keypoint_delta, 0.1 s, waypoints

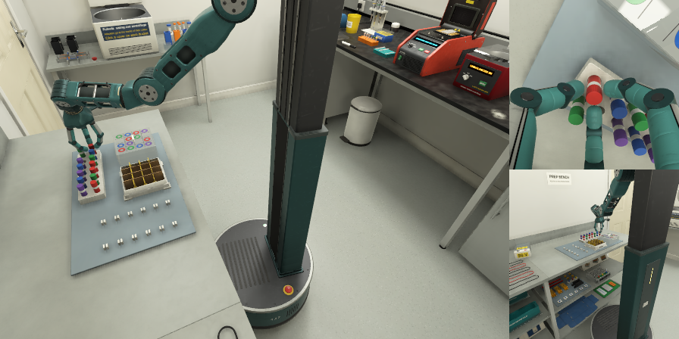R -597 632 869, 0 100 0, 50 0 -87, 25, tips 0 -21 152, 18 10 152, -18 11 153. Base. Camera 705, 0 65 76, 100 0 0

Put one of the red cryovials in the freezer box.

R499502500506500492497500509t500505500i496498500m505497500 B500500499
